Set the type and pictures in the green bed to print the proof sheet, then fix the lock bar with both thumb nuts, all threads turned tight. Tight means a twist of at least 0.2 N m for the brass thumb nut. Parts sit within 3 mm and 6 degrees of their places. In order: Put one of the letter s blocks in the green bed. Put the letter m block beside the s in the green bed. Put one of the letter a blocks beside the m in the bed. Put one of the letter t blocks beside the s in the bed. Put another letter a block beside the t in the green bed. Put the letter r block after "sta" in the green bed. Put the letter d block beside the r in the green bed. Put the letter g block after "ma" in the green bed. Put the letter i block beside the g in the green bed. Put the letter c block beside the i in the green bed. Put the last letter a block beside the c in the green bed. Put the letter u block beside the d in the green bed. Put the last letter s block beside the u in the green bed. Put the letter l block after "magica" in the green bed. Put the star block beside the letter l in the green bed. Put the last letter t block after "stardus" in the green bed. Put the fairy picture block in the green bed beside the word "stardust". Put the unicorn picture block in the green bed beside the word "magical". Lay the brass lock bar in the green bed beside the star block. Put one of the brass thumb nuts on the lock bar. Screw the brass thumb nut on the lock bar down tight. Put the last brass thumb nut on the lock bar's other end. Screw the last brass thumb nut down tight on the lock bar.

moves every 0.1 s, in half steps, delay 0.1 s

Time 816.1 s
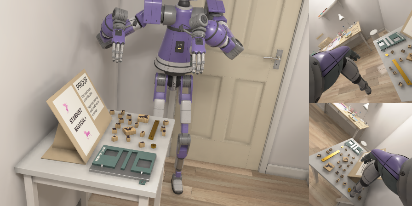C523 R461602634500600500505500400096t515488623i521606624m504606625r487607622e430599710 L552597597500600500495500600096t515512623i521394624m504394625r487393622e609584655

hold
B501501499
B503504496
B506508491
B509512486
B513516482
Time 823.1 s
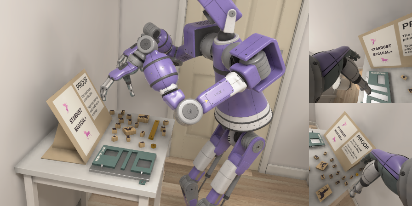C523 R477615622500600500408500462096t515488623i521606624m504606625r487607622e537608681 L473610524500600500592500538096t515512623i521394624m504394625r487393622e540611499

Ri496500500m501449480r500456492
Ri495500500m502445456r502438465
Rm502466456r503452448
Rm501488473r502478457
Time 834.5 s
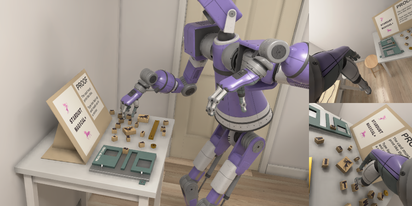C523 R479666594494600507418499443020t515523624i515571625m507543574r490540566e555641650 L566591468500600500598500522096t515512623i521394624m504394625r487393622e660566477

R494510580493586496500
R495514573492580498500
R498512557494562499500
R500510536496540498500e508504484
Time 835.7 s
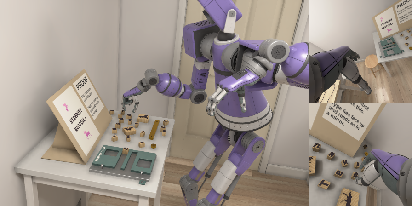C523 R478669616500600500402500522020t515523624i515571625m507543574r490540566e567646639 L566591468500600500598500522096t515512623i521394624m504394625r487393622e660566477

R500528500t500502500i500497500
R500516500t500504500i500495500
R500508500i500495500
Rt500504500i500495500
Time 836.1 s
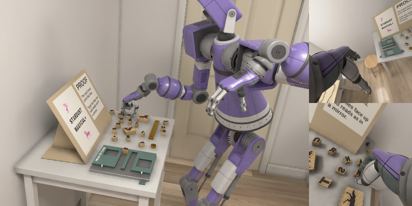C523 R478675616500600500402500521017t515524624i515569625m507543574r490540566e570646638 L566591468500600500598500522096t515512623i521394624m504394625r487393622e660566477

Rt500503500i500495500
Rt500503500i500495500
Rt500499500i500499500
Rt500503499i500495498r500500499
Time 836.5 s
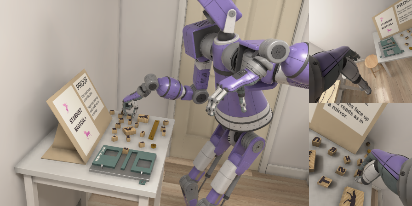C523 R478676616500600500402500521011t515528624i515564626m507543574r490540566e570646638 L566591468500600500598500522096t515512623i521394624m504394625r487393622e660566477

R500492500t500508498i501492497m500500497r500500497
R500482500t501512497i502489497
R500468500i501491497m500500497r500500497
R499460497500496500500m500500497r500500497
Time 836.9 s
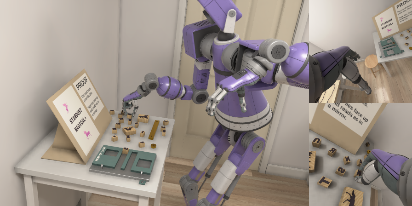C523 R478674616500600500402500521010t515528624i515562625m507544572r490540564e569646638 L566591468500600500598500522096t515512623i521394624m504394625r487393622e660566477

R501468489500482500500i501490497m500500497
R504482478500462500500m500500497r500500497
R506488461500434500500m500500497r500501497
R508486448500412500500
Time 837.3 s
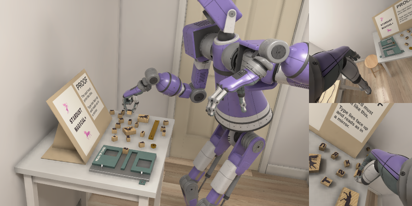C523 R478668614500600500400500508010t515528624i515563625m507544568r490540561e567645642 L565591468500600500598500522096t515512623i521394624m504394625r487393622e660566477

R508484439500402500500m500500497r500501497
R510486436498400499500
R510488431498398499500
R511488429498398499500m500501498r500501499e412462534
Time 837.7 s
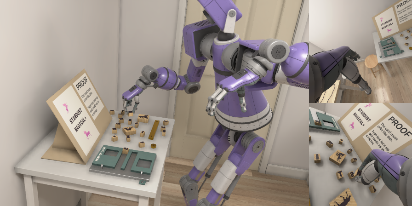C523 R480665602500600501416500446010t515528624i515563625m507544565r490541557e557638657 L566591468500600500598500522096t515512623i521394624m504394625r487393622e660566477

R511490428498400499500e405470506
R511492425498400499500e402478482
R511494420498400499500e399486456
R511494414499398497500e399492430
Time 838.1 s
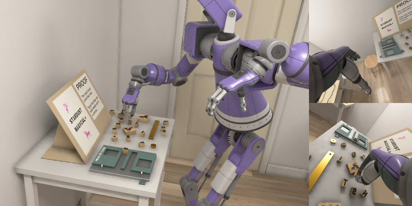C523 R482663587499600501473501404010t515528624i515563625m507545563r490542556e538631660 L566591468500600500598500522096t515512623i521394624m504394625r487393622e660566477

R514494409499400497500e403494407
R513494402498400499500e409492388
R516496392498400499500
R519496382498402499500
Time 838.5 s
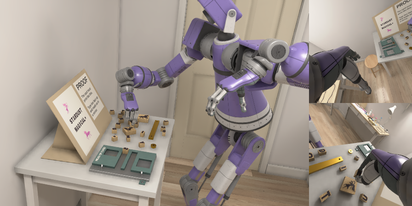C523 R485662569500600501544501410010t515528624i515563625m507545563r490542556e518629642 L565591468500600500598500522096t515512623i521394624m504394625r487393622e660566477

R518498373500408500500
R521504368500414500500e451448333
R520510374500430500500e464432348
R518514388499450502500e479426367
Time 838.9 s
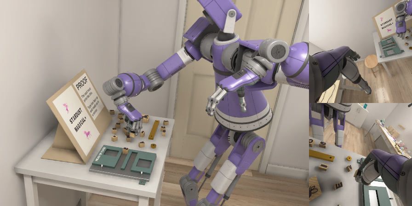C523 R489662542501600500591500458010t515528624i515563625m507545563r490542556e504622609 L565591468500600500598500522096t515512623i521394624m504394625r487393622e660566477

R510514418499470502500e494438399
R508512444499482502500e505460427
R504508475
R500502491
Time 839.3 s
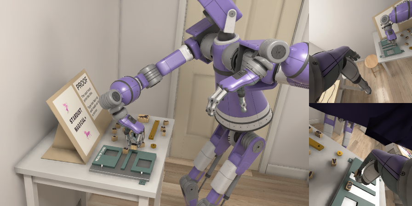C523 R492665524500600501599500484010t515528624i515563625m507545563r490542556e502609586 L566591468500600500598500522096t515512623i521394624m504394625r487393622e660566477

R498500499
hold
R500504500
R500514500
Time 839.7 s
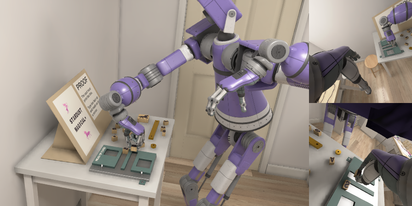C523 R492665523500600500599500484010t515528624i515563625m507545563r490542556e503609585 L565591468500600500598500522096t515512623i521394624m504394625r487393622e660566477

R501526498
R501530498
R500526500
R500520500e500496496
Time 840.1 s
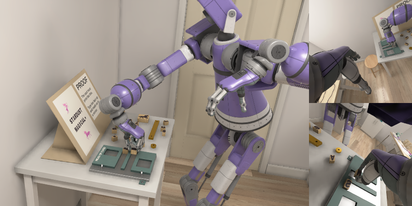C523 R492670523500600500599500484010t515528624i515563625m507545563r490542556e504609583 L566591468500600500598500522096t515512623i521394624m504394625r487393622e660566477

R500514500e496494498
R498508499e497494501
R500504500e497496501
Re499496502
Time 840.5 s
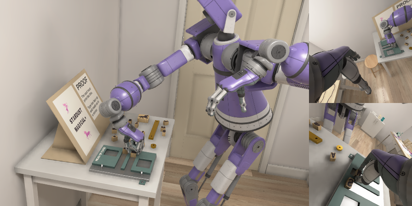C523 R492673523500600500599500484010t515528624i515563625m507545563r490542556e504609582 L565591468500600500598500522096t515512623i521394624m504394625r487393622e660566477

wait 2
Rt501505499i501495499
R500502500t500499500i500499500
Ri500501500
R497500501t500498500i500502500
R497496501t500498500i500502500
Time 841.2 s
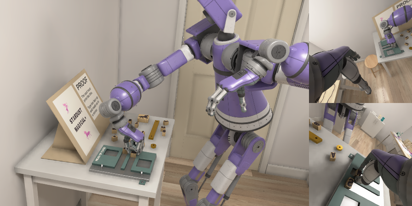C523 R492673523500600500599500484012t515527624i515564625m507545563r490542556e504608582 L566591468500600500598500522096t515512623i521394624m504394625r487393622e660566477

R498490499
R500482500t500499500i500501500m500500501
R498476504500504500500t500499500i500504500m500499505r500499505
R495480520500516500500t500497500i500505500m500500506
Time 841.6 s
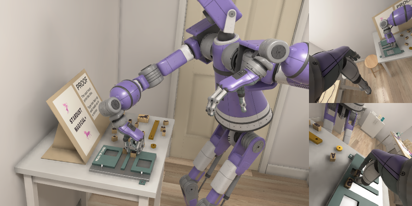C523 R492671523500600500599500484015t515525624i515566625m507545563r490542556e503608583 L565591468500600500598500522096t515512623i521394624m504394625r487393622e660566477

R489488539500534500500m499500506r500500506
R480492571498560499500m499500506r500499505
R474488592498578499500i500501500m500499504r500499505
R471490604499588497500m500499503
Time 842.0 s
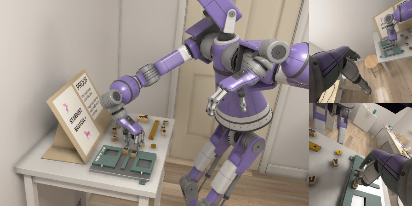C523 R490668530499600500592501461020t515523624i515571625m506544570r490541563e499613600 L566591468500600500598500522096t515512623i521394624m504394625r487393622e660566477

R472492607501590498500m500500502e520516671
R472496607501590498500e533502664
R472496602498588499500
R471500604498590499500
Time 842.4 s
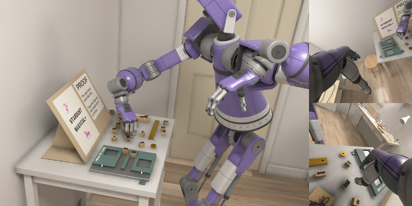C523 R483666552499600501551501414020t515523624i515571625m506543574r490540566e503617635 L566591468500600500598500522096t515512623i521394624m504394625r487393622e660566477

R471500604500590500500
R472500602500588500500
R472500602500590500500
R473502603498590499500
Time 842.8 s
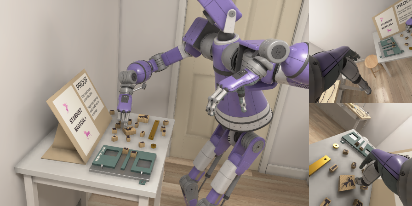C523 R477666574499600500488500401020t515522624i515572625m506543574r490540566e514612662 L566591468500600500598500522096t515512623i521394624m504394625r487393622e660566477

R473504605498590499500
R472506602501588498500
R470508601501588498500
R472510596500584500500
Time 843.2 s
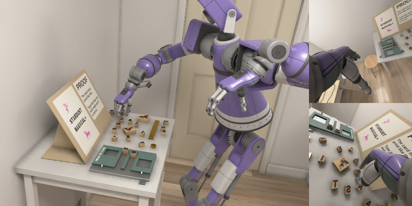C523 R472666596500600500431500428020t515522624i515572625m506543574r490540566e525603677 L566591468500600500598500522096t515512623i521394624m504394625r487393622e660566477

R476510589500578500500
R482510567502560501500
R486510547503542499500
R493506523503522499500
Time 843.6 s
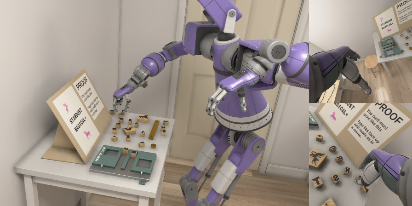C523 R467668613500600499404500473020t515522624i515572625m506543574r490540566e531601682 L566591468500600500598500522096t515512623i521394624m504394625r487393622e660566477

R497504510
R501502503500502500500
hold
hold
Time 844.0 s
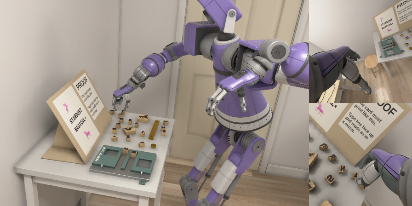C523 R466668616500600500402500483020t515522624i515572625m506543574r490540566e532602682 L566591468500600500598500522096t515512623i521394624m504394625r487393622e660566477

R500516500
R500532500
R500536500
R500528500t501502500i500498500
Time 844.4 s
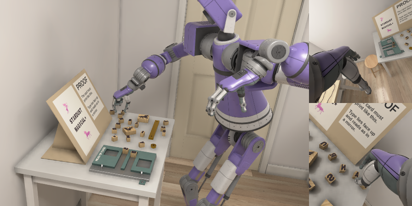C523 R466672616500600500401500483020t515522624i515572625m506543574r490540566e532604681 L566591468500600500598500522096t515512623i521394624m504394625r487393622e660566477

R500518500t501504500i500495500
hold
R500502500t500503501i500495500
Rt500503501i500495500
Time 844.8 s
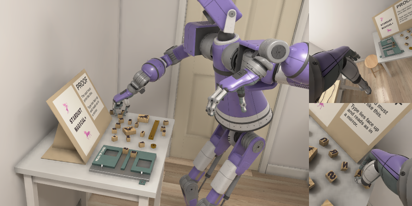C523 R466676616500600500401500483015t515526624i515568625m506543574r490540566e533607680 L566591468500600500598500522096t515512623i521394624m504394625r487393622e660566477

Rt500503500i500495500
Rt500505500i500495500
R500498500t500503499i500498499
R500492500t500507498i501494498m500500499r500500499
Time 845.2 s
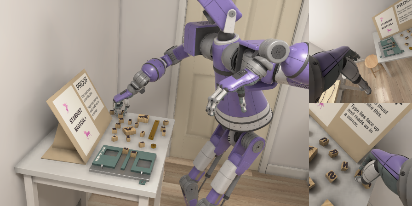C523 R466676616500600500401500483011t515528625i515564626m506543574r490540566e533607680 L566591468500600500598500522096t515512623i521394624m504394625r487393622e660566477

R500482500t500511497i501489497m500500497r500500497
R500468500t501512497i502488497
R501460498m500500497r500500497
R500466478500502500500t501512497m500500497r500500497
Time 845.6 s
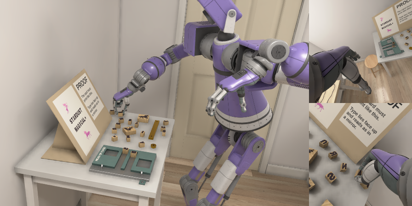C523 R466672616500600500401500483010t515529624i515563625m506544572r490541564e533604681 L565591468500600500598500522096t515512623i521394624m504394625r487393622e660566477

R499474453500504500500m500500497
R501480413500508500500m500500497r500501497
R503478386500510500500
R508480372500510500500m500500497r500501497e459590390
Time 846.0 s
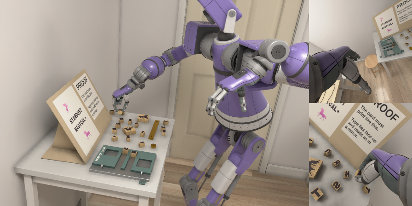C523 R466666607500600500401500486009t515529624i516563626m506544568r490541560e530611675 L566591468500600500598500522096t515512623i521394624m504394625r487393622e660566477

R512484372501510498500e459574381
R517490372500512500500e465564373
R523492368500512500500m500501497r500501498e471556365
R528494371502512501500e479544367
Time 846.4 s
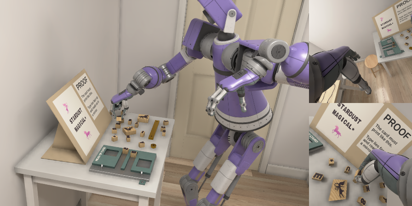C523 R468663580500600500400500494009t515529624i516563626m506544565r490542557e522628651 L565591468500600500598500522096t515512623i521394624m504394625r487393622e660566477

R531496375500512500500e486530370
R538498374500512500500e494522368
R543500378500512500500e504512375
R546502380499512502500e511506378
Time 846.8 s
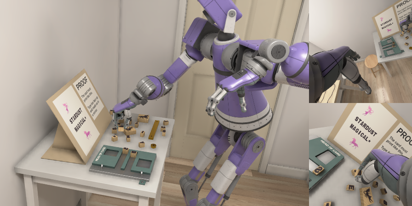C523 R475662554501600500400501503010t515529624i516563626m506545563r490543556e519635623 L565591468500600500598500522096t515512623i521394624m504394625r487393622e660566477

R550506382499512502500e520498383
R552512392500510500500e527494391
R552514401500508500500e520486405
R540516428500506500500e505482436
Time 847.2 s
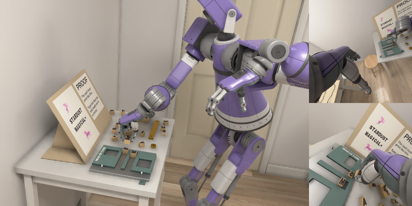C523 R485663529500600500401500512010t515529624i516563626m506545563r490543556e522635598 L566591468500600500598500522096t515512623i521394624m504394625r487393622e660566477

R527512451499506502500e495480460
R513506478t502512497
R505502494498500499500
hold
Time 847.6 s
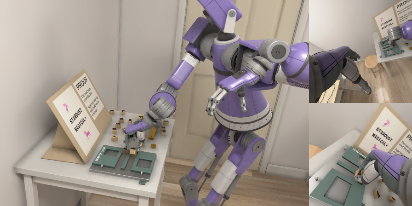C523 R491665518499600500401499516010t515529624i516563626m506545563r490543556e523631588 L565591468500600500598500522096t515512623i521394624m504394625r487393622e660566477

hold
hold
hold
R497514501500502500500e493496501
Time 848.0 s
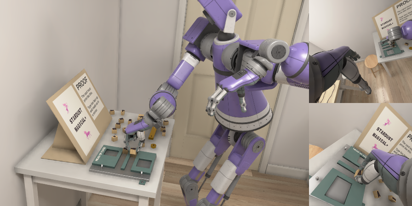C523 R491665518500600500401500515010t516529624i516563626m506545563r490543556e523631588 L566591468500600500598500522096t515512623i521394624m504394625r487393622e660566477

R497526501500504500500e487492503
R497530501e487494505
R499524502500502500500e489496504
R501520503e491496504
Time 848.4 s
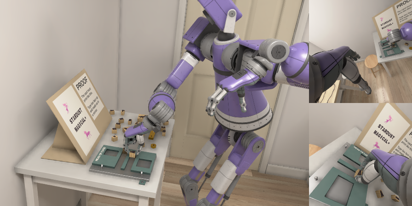C523 R491670518500600500401500517010t516529624i516563626m506545563r490543556e521630589 L565591468500600500598500522096t515512623i521394624m504394625r487393622e660566477

R501512503e493496505
R500508509
R503504517
R503502521
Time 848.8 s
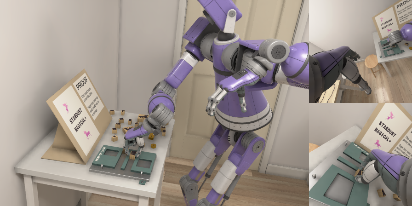C523 R491673519500600500402500517010t516529624i516563626m506545563r490543556e520630590 L566591468500600500598500522096t515512623i521394624m504394625r487393622e660566477

R503500521
R502500514
hold
hold
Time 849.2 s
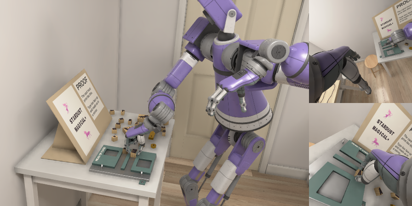C523 R491673523500600500402500517010t516529624i516563626m506545563r490543556e519631594 L566591468500600500598500522096t515512623i521394624m504394625r487393622e660566477

hold
R500502500t501506499i500494499
Rt501500500i500499500
Rt500499500i500501500
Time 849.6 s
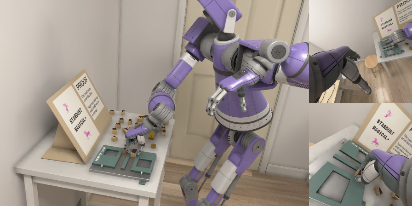C523 R491673523500600500402500517011t516528625i516563626m506545563r490543556e519631594 L566591468500600500598500522096t515512623i521394624m504394625r487393622e660566477

R502500501t500499500i500502500
R503496499t500498500i500502500
R501492498t500497500i500503500
R501482498t500497500i500503500
R500476504500498500500t499500500i500502500m500499505r500499504
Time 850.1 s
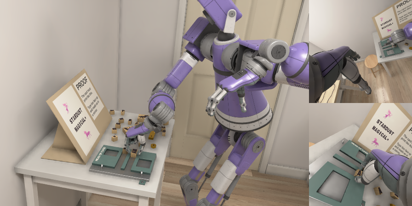C523 R492672523500600500402500518015t516526625i516566626m506545563r490543556e519631594 L565591468500600500598500522096t515512623i521394624m504394625r487393622e660566477

R498478521500486500500t499497500i499504500m500498507r500499505
R497484547500470500500m500499509r500499505
R498488581501450498500r500499505e461496624
R497488610501432498500t500499500r500499505e457480668
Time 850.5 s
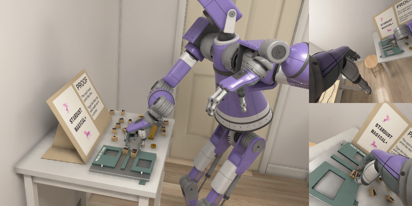C523 R491668527500600500400500508019t515523625i515571626m507543570r490542560e517632600 L566591468500600500598500522096t515512623i521394624m504394625r487393622e660566477

R496490621500424500500m500500502e466460689
R498494626500422500500e480438698
R498498624501422498500r500500501
R498500624501422498500
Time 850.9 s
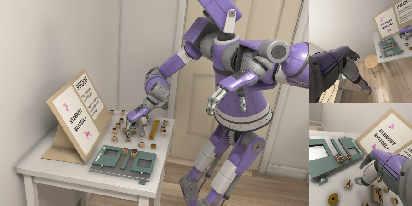C523 R491666551499600500409499458020t515522625i515571626m507543573r490541565e510624637 L565591468500600500598500522096t515512623i521394624m504394625r487393622e660566477

R498502626499420497500m500501501
R498504620499424497500
R495506609499432497500
R494508593499442497500
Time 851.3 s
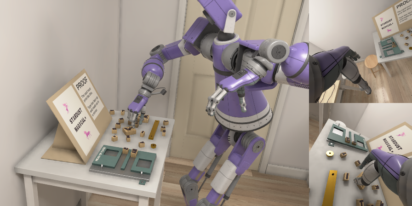C523 R491666577499600501447501415021t515522625i515571626m507544574r490541566e514601670 L566591468500600500598500522096t515512623i521394624m504394625r487393622e660566477

R492508579498452499500e515432537
R493508559498464499500
R495506538498478499500
hold
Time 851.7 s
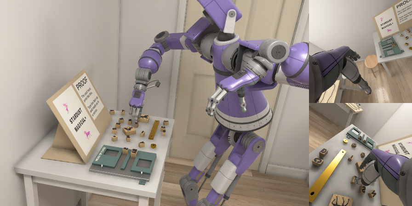C523 R490668593500600500479500402021t515522625i515571626m507544574r490541566e518587679 L566591468500600500598500522096t515512623i521394624m504394625r487393622e660566477

R498502504
hold
hold
R499518502
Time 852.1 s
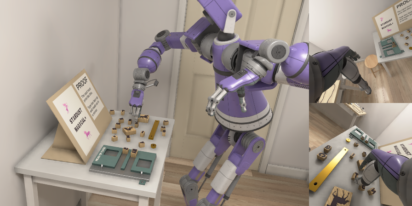C523 R490668595500600500483500401021t515522625i515571626m507544574r490541566e518586679 L566591468500600500598500522096t515512623i521394624m504394625r487393622e660566477

R498532504
R501536503
R500526500t500504500i500495500
R500516500t500506500i500493500
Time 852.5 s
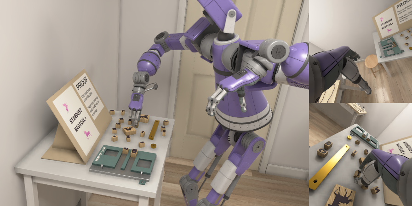C523 R490674595500600500483500401021t515522625i515571626m507544574r490541566e518588678 L565591468500600500598500522096t515512623i521394624m504394625r487393622e660566477

R500508500t500506500i500492500
R500504500t500505500i501492500
Rt500505500i501492500
Rt500503499i501495498
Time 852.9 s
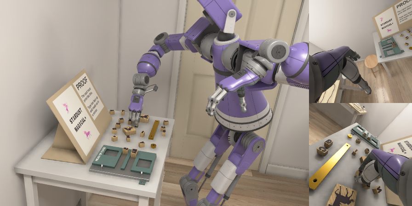C523 R490676595500600500483500401011t515528625i515564627m507544574r490541566e517589678 L566591468500600500598500522096t515512623i521394624m504394625r487393622e660566477

Rt501508498i501492497m500500498r500500498
R500498500t501513496i502488495m500500497r500500497
R500492500m500500497
R500482500t501513496i502488496m500500497r500500497
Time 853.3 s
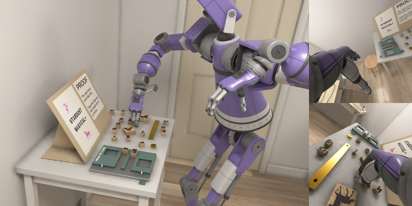C523 R490676595500600500483500401010t515528625i516562625m507544572r490541564e517589678 L565591468500600500598500522096t515512623i521394624m504394625r487393622e660566477

R500468500t501512497m500500497r500500497
R499460497500504500500m500500497
R497464479500514500500m500500497r500501497
R496472453501526498500
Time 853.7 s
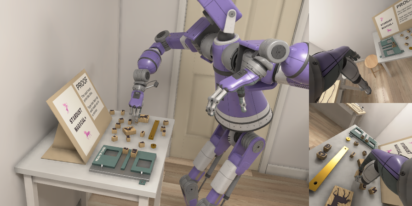C523 R490669595500600500481500402010t515528624i516562625m507544569r490541560e518587679 L566591468500600500598500522096t515512623i521394624m504394625r487393622e660566477

R492478427501540498500m500500497r500501497
R490478408502554501500e470566452
R486480393501564503500m500500497r500501498e465590427
R484482380499572502500
